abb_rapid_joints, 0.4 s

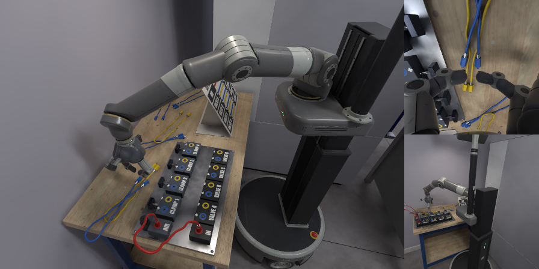R joints -35 69 -29 56 8 72 11, 735 257 77, 1 -4 -100, 92 -38 2, 15, tips 0 -20 158, 30 125 157, 0 18 160, -30 125 157. Torso joints 868. Base. Camera 430 793 747, 6 -76 -65, -100 -6 -2
MoveAbsJ [-34.9,68.8,-28.7,56.1,8.1,72.4,11.4], vmax, fine, tool0;
g_MoveTo 14.5;
Set_thumb [0.0,-20.1,157.9];
Set_index [30.3,124.8,157.0];
Set_middle [0.0,17.8,159.7];
Set_ring [-30.3,124.6,156.6];
Set_torso [867.9];
Set_base [0.0,0.0,0.0];

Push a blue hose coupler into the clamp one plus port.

MoveAbsJ [-39.9,71.5,-35.4,57.0,9.2,75.0,25.1], vmax, fine, tool0;
g_MoveTo 14.2;
Set_thumb [0.0,-20.2,157.8];
Set_index [30.3,125.1,156.8];
Set_middle [0.0,18.3,159.9];
Set_ring [-30.3,124.0,157.1];
Set_torso [866.9];
